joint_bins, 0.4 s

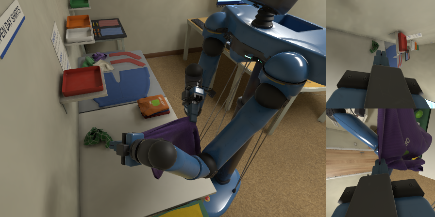R joints -43 23 146 22 -105 62, 361 154 484, 36 83 -42, 22 -51 -83, 4. L joints 15 44 102 56 -103 21, 667 189 488, 52 -69 -50, -24 -68 70, 3. Torso joints 707. Base. Camera 650 606 1023, -25 -69 -68, -95 32 3

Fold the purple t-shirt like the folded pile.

141 108 124 148 136 124 15 121 113 137 113 123 123 0 128 128 128 128
